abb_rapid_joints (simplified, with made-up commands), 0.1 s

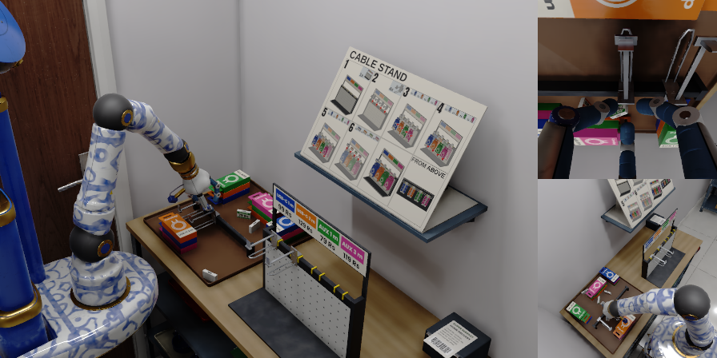R joints -14 15 8 125 -33 20 -9, 497 130 99, 41 -1 -91, 46 87 20, 26, tips 0 -21 146, 18 10 146, -18 11 147. Torso joints 477. Base. Camera -404 -1342 1290, 51 67 -54, 79 -61 0
MoveAbsJ [-14.2,15.3,8.1,124.9,-33.4,20.5,-8.9], v10, fine, tool0;
g_MoveTo 25.8;
Set_thumb [0.0,-20.9,146.4];
Set_index [18.0,10.2,146.4];
Set_middle [-18.1,10.8,146.7];
Set_torso [477.2];
Set_base [0.0,0.0,0.0];

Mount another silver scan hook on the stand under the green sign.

MoveAbsJ [-14.8,16.7,7.0,124.7,-34.7,19.3,-7.8], v60, fine, tool0;
Set_index [18.1,10.2,146.3];
Set_middle [-18.2,10.8,146.6];
